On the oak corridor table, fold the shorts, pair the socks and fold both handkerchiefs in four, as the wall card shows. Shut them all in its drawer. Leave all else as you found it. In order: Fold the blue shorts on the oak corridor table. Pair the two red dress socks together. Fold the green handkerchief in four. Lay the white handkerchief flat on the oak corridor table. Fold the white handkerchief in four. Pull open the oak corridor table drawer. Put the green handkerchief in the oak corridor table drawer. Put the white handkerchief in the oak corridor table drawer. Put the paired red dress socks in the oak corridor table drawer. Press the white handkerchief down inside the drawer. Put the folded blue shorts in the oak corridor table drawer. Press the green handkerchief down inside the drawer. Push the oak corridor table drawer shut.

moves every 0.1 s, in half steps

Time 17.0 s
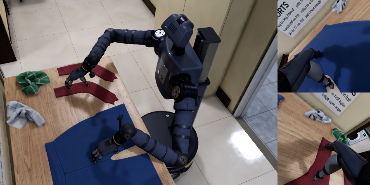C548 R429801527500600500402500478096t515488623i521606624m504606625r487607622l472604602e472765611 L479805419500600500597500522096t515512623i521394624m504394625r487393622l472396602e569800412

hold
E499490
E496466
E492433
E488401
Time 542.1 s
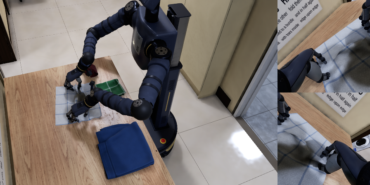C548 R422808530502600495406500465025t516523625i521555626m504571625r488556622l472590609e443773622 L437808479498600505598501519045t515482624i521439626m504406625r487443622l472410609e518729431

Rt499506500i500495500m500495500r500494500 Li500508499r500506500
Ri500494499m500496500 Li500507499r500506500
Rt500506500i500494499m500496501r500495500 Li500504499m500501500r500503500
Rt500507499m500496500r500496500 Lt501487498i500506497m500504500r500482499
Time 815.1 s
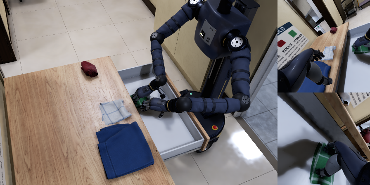C548 R528846541492598516405497469069t514505625i521589625m504589625r488589622l472591609e550773619 L537779469477597512586526456080t515501624i521406625m504406626r488405621l473406607e644750465

hold
Rt504500500m500499500
hold
Ri500500501
hold
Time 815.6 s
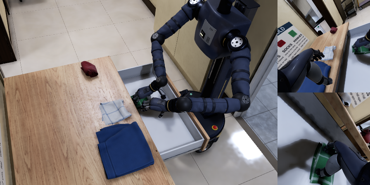C548 R528846541492598516405497469068t515505625i521588626m504588626r488589622l472591609e550773618 L537779469477597512586526456080t515501624i521406625m504406626r488405621l473406607e644750465

hold
hold
R501506498500494500500t501503500m500499500r500496500l500496501
R500506496500488500500t500508500i500498500m500498500
R497506492500480500500t500509500
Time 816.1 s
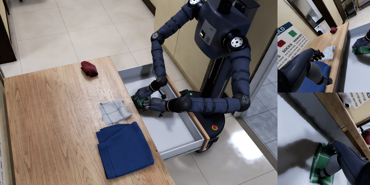C548 R528846540491598515406497465066t515506624i521588626m504588626r488586622l473587610e550773618 L537779469477597512586526456080t515501624i521406625m504406626r488405621l473406607e644750465

R495504488500474500500m500498500r500498500l500498500
R495504488500472500500t501505500i500498500m500498500r500497500l500497499
R497504488500472500500t501502500m500497500r500496500l500497499
R497504488500472500500t501501500l500498500e488486507
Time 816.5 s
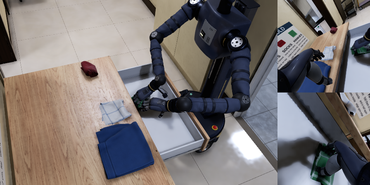C548 R528846537488598514415497448059t514511624i520585626m504585626r488582622l473583609e548771620 L537779469477597512586526456080t515501624i521406625m504406626r488405621l473406607e644750465

R495504488500470500500r500497500l500498500
R495504488498470499500t501501500
R496504489498472499500
R496504489500472500500t501501500
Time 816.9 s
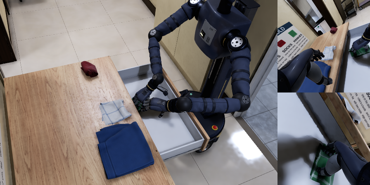C548 R527846534486598510428497431059t514510624i520585626m504584626r488580622l473581609e545769622 L537779469477597512586526456080t515501624i521406625m504406626r488405621l473406607e644749465

R495504488500472500500t501501500
R495504491500478500500
R498504495500484500500t501501500
R499504497
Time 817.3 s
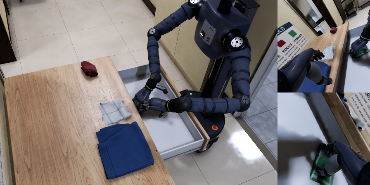C548 R526846532484598508440497420060t514509624i520585626m504584626r488580622l473581609e544767622 L537779469477597512586526456080t515501624i521406625m504406626r488405621l473406607e644749465

hold
hold
R500490500
R499474502e486482506
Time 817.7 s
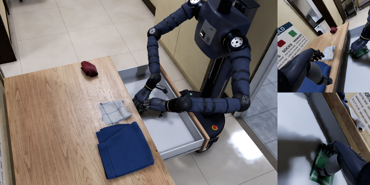C548 R526845532484598508440497420060t515510624i520585626m504584626r488580622l473581609e544767623 L537779469477597512586526456080t515501624i521406625m504406626r488405621l473406607e644749465

R500456504494498499500e479476521
R500452509491496500500t500496500i500503499m500504500r500509500l500506500e478480532
R501466507493496501500t500495500m500505500l500507500e486488524
hold
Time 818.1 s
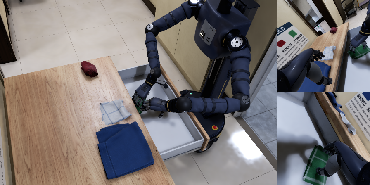C548 R526837533484599503442493419064t515508624i521587625m504587626r488586622l472587609e540763627 L537779469477597512586526456080t515501624i521406625m504406626r488405621l473406607e644750465

R500498500
hold
R500496504498500499500t500505500i500495500m500496500r500496500l500497500
R503478517491498500500t500512500i500489500m500488500r500489500l500494500
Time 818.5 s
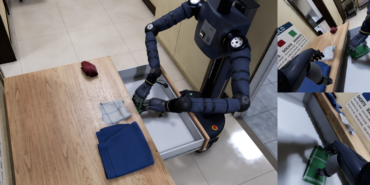C548 R526836533484599503442493419066t515506624i521587625m504588626r488588622l473587609e539763628 L537779469477597512586526456080t515501624i521406625m504406626r488405621l473406607e644749465

R505460531484496501500t500509500i500495501m500498500r500494500l500496500
R506462543481494502500t500502500i500498500m500498500r500498500l500498500
R507478546480494504500t500501500i500499500m500498500r500497500l500496500
R510494547479494506500t501512498i500491499m500493499r500496500
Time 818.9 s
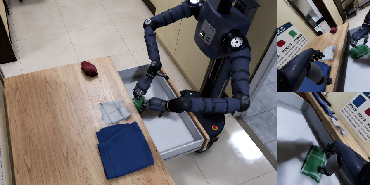C548 R527829541482598489446481418052t515514624i521580625m504582626r488581622l473582609e537763643 L537779469477597512586526456080t515501624i521406625m504406626r488405621l473406607e644749465

R512502548478496505500t500502500i500497500m500497500r500497500e513522578
R512510553477496506500t500506500i500497500m500497500r500498500e522528582
R513514555477496506500t499496501i500501500r500499500e531532582
R514520554479496506500e537534578
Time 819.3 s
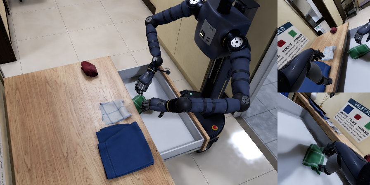C548 R530830551478594473449465421041t515520624i521575625m504577625r488577622l473579609e542768660 L537779469477597512586526456080t515501624i521406625m504406626r488405621l473406607e644749465

R512520548479498506500e541532567
R510520538485498504500e535526551
R509518527490498502500
R505510513
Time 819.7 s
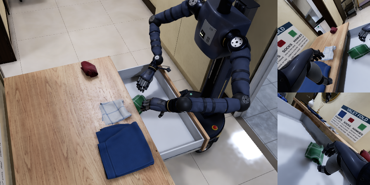C548 R532834559476589462452455425044t515518625i521576625m504576625r488577622l473579609e549774671 L537779469477597512586526456080t515501624i521406625m504406626r488405621l473406607e644749465

hold
hold
R500502500
hold
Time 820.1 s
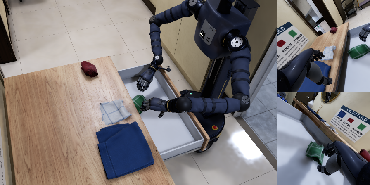C548 R532835560476589462452455425044t515518625i521576625m504576625r488577622l473579609e550774672 L537779469477597512586526456080t515501624i521406625m504406626r488405621l473406607e644749465

R499506497
R499510493499500502500
R499514488
R498516486
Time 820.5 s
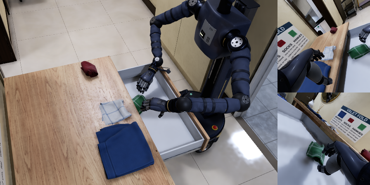C548 R532837558475589461452454425044t515518625i521576625m504576625r488577622l473579609e550776670 L537779469477597512586526456080t515501624i521406625m504406626r488405621l473406607e644749465

R497516483
R495514482497500501500
R493512483
R493510483
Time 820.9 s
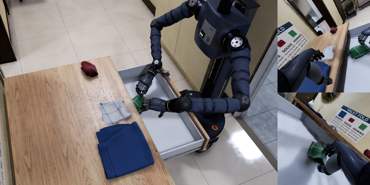C548 R531840554475588460453453425044t515518625i521576625m504576625r488577622l473579609e552779667 L537779469477597512586526456080t515501624i521406625m504406626r488405621l473406607e644749465

R493506483
R491504482
R489502481
R486502482
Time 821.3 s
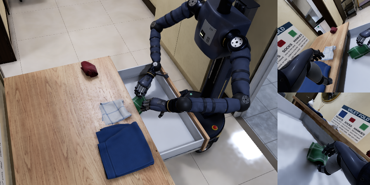C548 R528841550475588460453453425044t515518625i521576625m504576625r488577622l473579609e551780663 L537779469477597512586526456080t515501624i521406625m504406626r488405621l473406607e644749465

R487500480
R487500480499500502500
R489500481e494498481
R488500483
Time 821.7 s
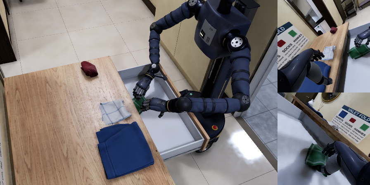C548 R526841546474588460453452426044t515518625i521576625m504576625r488577622l473579609e550780659 L537779469477597512586526456080t515501624i521406625m504406626r488405621l473406607e644750465

R488498483497500501500
R492498485
R494500490
R495500493
